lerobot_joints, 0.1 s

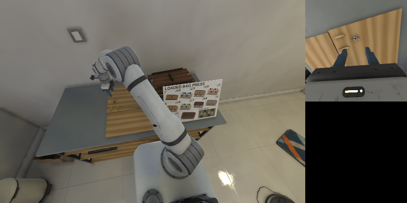R joints -33 49 77 0 54 -47, 601 358 129, 0 0 -100, 99 -17 0, 52. Torso joints 482. Base. Head -10 53. Camera -4 137 755, 59 -11 -80, -18 -98 0
{"j1.pos": -33.5, "j2.pos": 48.8, "j3.pos": 76.8, "j4.pos": -0.1, "j5.pos": 54.5, "j6.pos": -46.5, "grip.pos": 47, "t1.pos": 482.0, "forward.pos": 0.0, "left.pos": 0.0, "turn_left.pos": 0.0, "pan.pos": -10.2, "tilt.pos": 53.2}

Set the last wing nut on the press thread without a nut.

{"j1.pos": -34.2, "j2.pos": 53.7, "j3.pos": 76.8, "j4.pos": 0.1, "j5.pos": 49.3, "j6.pos": -46.7, "grip.pos": 47, "t1.pos": 482.1, "forward.pos": 0.1, "left.pos": 0.0, "turn_left.pos": 0.0, "pan.pos": -10.2, "tilt.pos": 53.2}
